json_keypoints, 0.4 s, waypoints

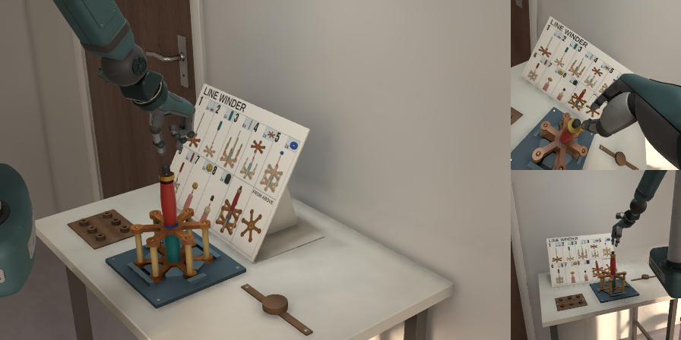R 421 306 1034, -8 23 -97, 94 33 0, 13, tips 15 26 125, 16 66 127, 7 44 72. Camera 184 -971 1538, 28 87 -40, 95 -31 -3
{"arm": {"points": [430.4, 278.7, 1150.1, 405.4, 300.6, 1033.6, 437.0, 311.7, 1033.7], "thumb": [15.0, 26.1, 125.0], "index": [15.9, 65.7, 127.0], "middle": [6.6, 43.5, 72.2]}}

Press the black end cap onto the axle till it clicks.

{"arm": {"points": [461.3, 218.6, 1161.9, 430.2, 261.1, 1049.9, 490.6, 264.9, 1050.9], "thumb": [15.0, 8.4, 124.4], "index": [15.4, 84.7, 125.8], "middle": [6.6, 43.6, 74.0]}}
